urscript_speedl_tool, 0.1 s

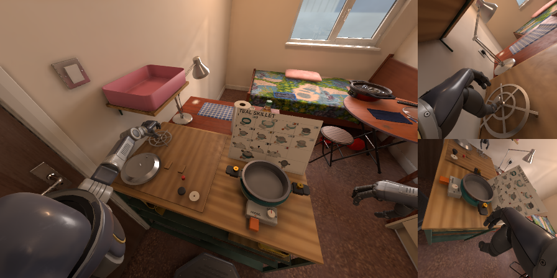R 524 481 173, 0 100 0, -65 -1 76, 39, tips 15 20 124, 24 74 126, 6 74 125, -10 40 66, -21 38 60. L -331 584 673, 6 90 43, -12 44 -89, 46, tips 15 -16 125, 24 -77 126, 6 -77 125, -10 -41 66, -22 -39 59. Base. Camera 673, 0 69 72, 100 0 0

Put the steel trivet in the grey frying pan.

speedl(in_tool([0.000, 0.000, 0.000, 0.00, 0.00, 0.00]), a=5) # right
rq_move(151) # right
set_thumb([0.000, 0.000, 0.000]) # right
set_index([0.000, 0.000, 0.000]) # right
set_middle([0.000, 0.000, 0.000]) # right
set_ring([0.000, 0.000, 0.000]) # right
set_little([0.000, 0.000, 0.000]) # right
speedl(in_tool([0.000, 0.000, 0.000, 0.00, 0.00, 0.00]), a=5) # left
rq_move(133) # left
set_thumb([0.000, 0.000, 0.000]) # left
set_index([0.000, 0.000, 0.000]) # left
set_middle([0.000, 0.000, 0.000]) # left
set_ring([0.000, 0.000, 0.000]) # left
set_little([0.000, 0.000, 0.000]) # left
set_base([0.000, 0.000, 0.00])
